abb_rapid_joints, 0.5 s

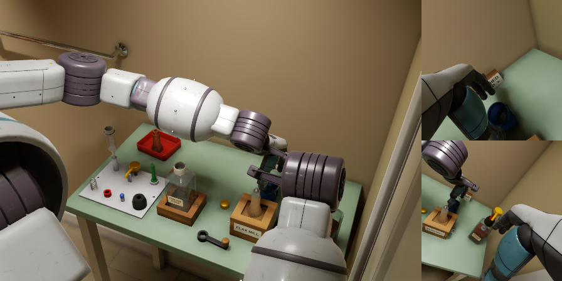R joints 4 48 29 131 53 -91 14, 484 -479 255, 0 0 -100, 100 0 0, 119, tips 21 -14 152, 30 130 154, 6 130 155. L joints 85 -2 -93 74 36 -80 88, 724 -274 94, -1 0 -100, -100 -7 1, 75, tips 21 -10 153, 34 -106 155, 9 -106 154. Torso joints 540. Camera -101 -635 918, 65 44 -62, 57 -82 0
T_ROB_R: MoveAbsJ [4.5,48.3,28.8,130.7,53.3,-90.9,14.1], vmax, fine, tool0;
T_ROB_R: g_MoveTo 119.0;
T_ROB_R: Set_thumb [21.3,-13.5,151.9];
T_ROB_R: Set_index [30.0,129.6,153.6];
T_ROB_R: Set_middle [5.7,130.2,154.5];
T_ROB_L: MoveAbsJ [85.0,-2.2,-92.9,73.7,36.0,-79.5,87.5], vmax, fine, tool0;
T_ROB_L: g_MoveTo 75.5;
T_ROB_L: Set_thumb [21.4,-10.2,153.0];
T_ROB_L: Set_index [34.2,-106.1,154.8];
T_ROB_L: Set_middle [8.7,-106.2,154.4];
Set_torso [540.0];

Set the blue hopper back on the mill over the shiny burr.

T_ROB_L: MoveAbsJ [82.7,-2.7,-93.6,71.4,34.0,-77.4,87.6], vmax, fine, tool0;
T_ROB_L: g_MoveTo 68.6;
T_ROB_L: Set_thumb [21.5,-13.9,153.0];
T_ROB_L: Set_index [33.2,-101.9,154.9];
T_ROB_L: Set_middle [9.2,-102.2,154.4];
